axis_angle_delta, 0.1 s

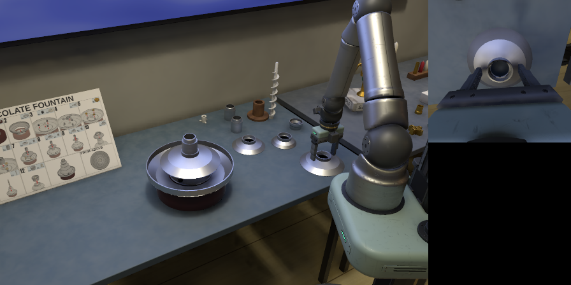R 66 -386 41, 0 1 -100, -91 -40 0, 82. Base. Camera 476 828 874, 0 -84 -54, -100 -1 1

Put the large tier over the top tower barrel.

position: 0.0 0.0 0.0; gripper: 4.4
base: 0.0 0.0 0.0
